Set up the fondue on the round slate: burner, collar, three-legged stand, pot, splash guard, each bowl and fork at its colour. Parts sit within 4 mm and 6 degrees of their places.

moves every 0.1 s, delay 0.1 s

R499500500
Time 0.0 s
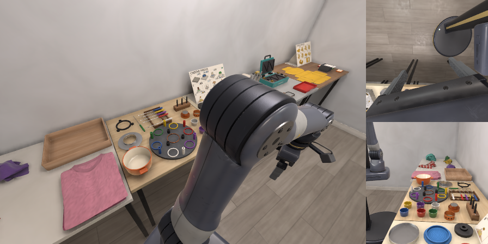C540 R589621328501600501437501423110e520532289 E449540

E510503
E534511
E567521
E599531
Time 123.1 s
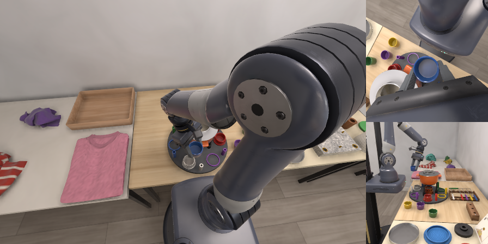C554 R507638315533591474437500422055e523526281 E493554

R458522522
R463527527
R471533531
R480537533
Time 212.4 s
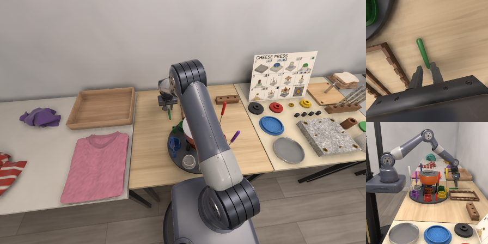C554 R478683408497598518401500483024e504570339 E493554

R500511500500499501500
R500513500
R501511501
R501506500
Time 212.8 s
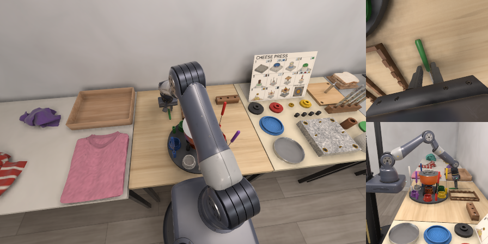C554 R477687408496598518402499482024e503574341 E493554

R501503500
R501501500
hold
hold
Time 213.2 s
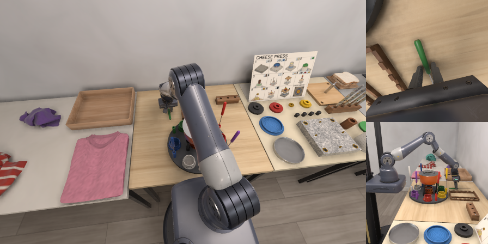C554 R477689409496598518402499482024e503574341 E493554

R500499499500500500476
hold
hold
hold
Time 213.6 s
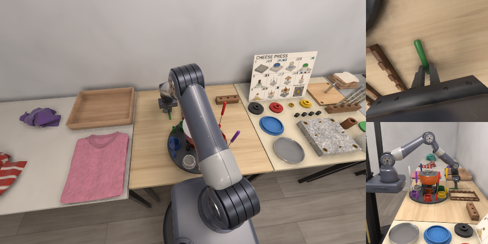C554 R477689409496598518402499482013e503575341 E493554

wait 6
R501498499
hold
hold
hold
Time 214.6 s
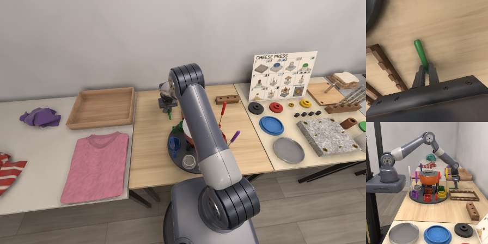C554 R477689409496598518402499482012e503574341 E493554

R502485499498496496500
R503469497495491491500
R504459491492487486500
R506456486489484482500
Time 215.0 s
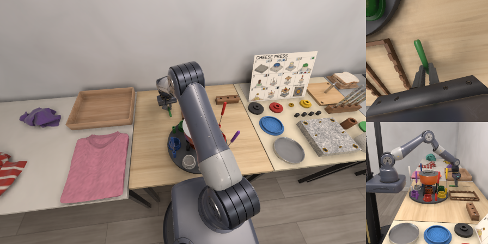C554 R478678407506599511405509471013e502570338 E493554

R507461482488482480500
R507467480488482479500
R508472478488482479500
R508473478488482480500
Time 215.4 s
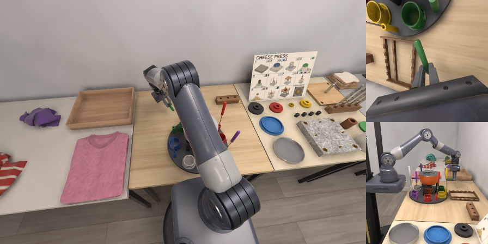C554 R481664399534594499422528444012e496569334 E493554

R508473479488482480500
R507473480488483480500
R507474481488483479500
R507473481488482479500
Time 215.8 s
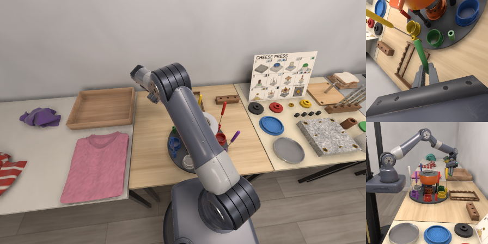C554 R484652390562579496450535421012e490568330 E493554

R507475482488483480500
R506475482488483479500
R506478481488483479500
R506479480488483479500
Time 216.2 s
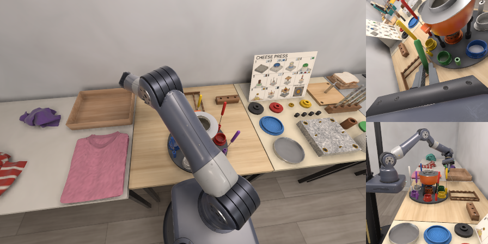C554 R486642383583556503483529406012e484567325 E493554

R506480480489483479500
R505481479489483479500
R504484477489485481500
R504485475490486482500
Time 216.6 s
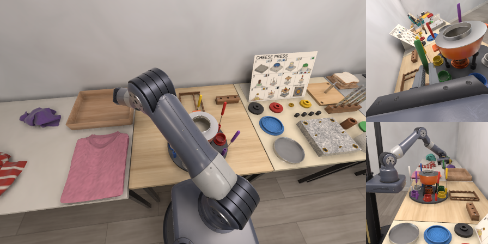C554 R488634374594531518514513402012e480564318 E493554

R504487476493489486500
R504490478495492490500
R503494486497496495500
hold
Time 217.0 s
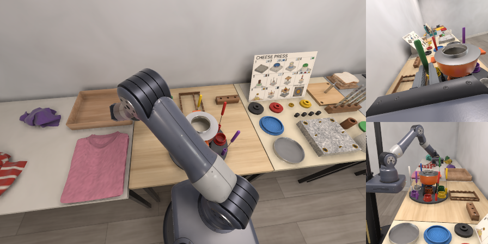C554 R489630365594517528528501404012e478560312 E493554

hold
hold
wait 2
R501500499
R501502499
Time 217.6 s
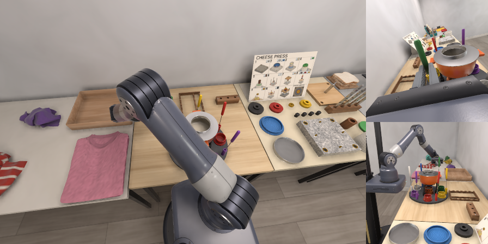C554 R489631365595517528528501404012e478560312 E493554

R501503499
R501503499
R501502499
R501502499
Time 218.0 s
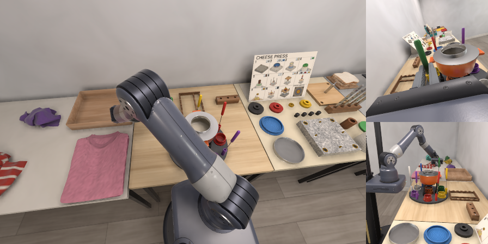C554 R489632365595517528528501404012e478561312 E493554

hold
R501501499
R501503499
R501505500
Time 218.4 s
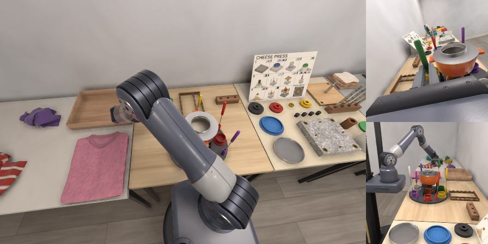C554 R488633365595517528528501404012e477561312 E493554

hold
hold
hold
R501512499
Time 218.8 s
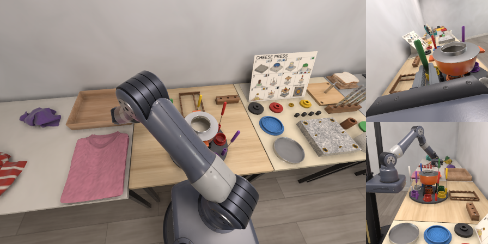C554 R488634365595517528528501404012e477562313 E493554

R501524499
R501525499
R501520499
R501513499
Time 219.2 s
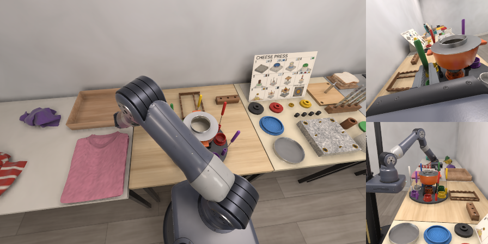C554 R488644365595517528528501404012e474568315 E493554

R501507500
R501502500
hold
hold
R501499499500500500522
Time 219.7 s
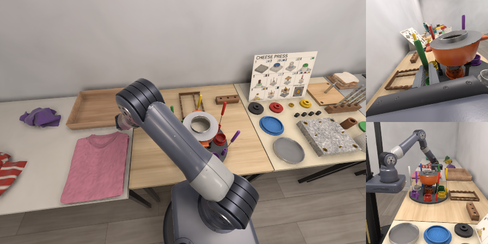C554 R488646365595517528528501404012e473570316 E493554

hold
hold
hold
hold
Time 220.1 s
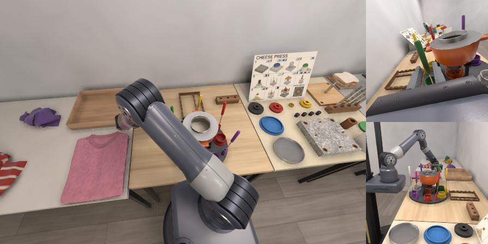C554 R488646365595517528528501404034e473570316 E493554

hold
hold
hold
R493495497499500502500
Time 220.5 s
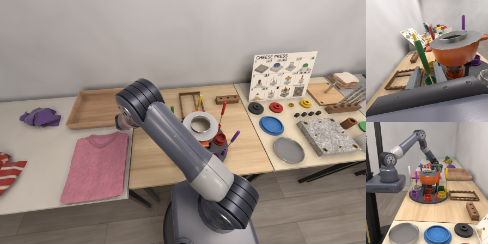C554 R488646365595518527528501404034e473570316 E493554

R484491494499500505500
R476488492499500506500
R473487491498500507500
R472486491498500507500
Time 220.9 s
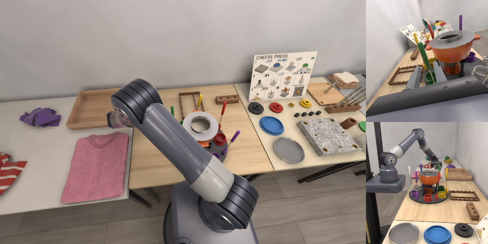C554 R479641362593526527528501404034e472566311 E493554

R473486491498500508536
R476488492498500507500
R481489493498500505500
R490494496499500503500
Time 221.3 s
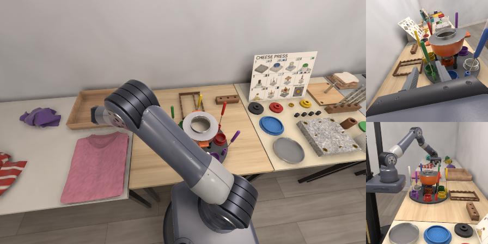C554 R468636359590536526528501404055e471564307 E493554

R497498498
hold
hold
hold
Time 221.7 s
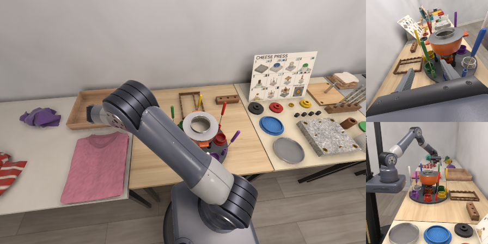C554 R467635358589537526528501404070e471564306 E493554

hold
hold
hold
hold
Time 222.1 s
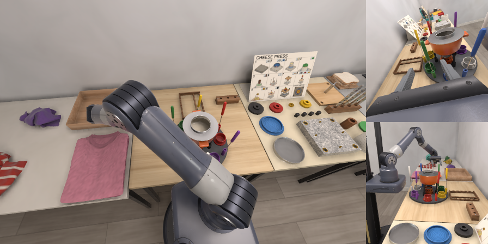C554 R467636359589537526528501404070e471564306 E493554

hold
hold
hold
hold
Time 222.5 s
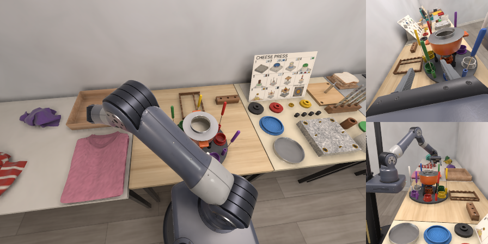C554 R467636359589537526528501404070e471564306 E493554

done
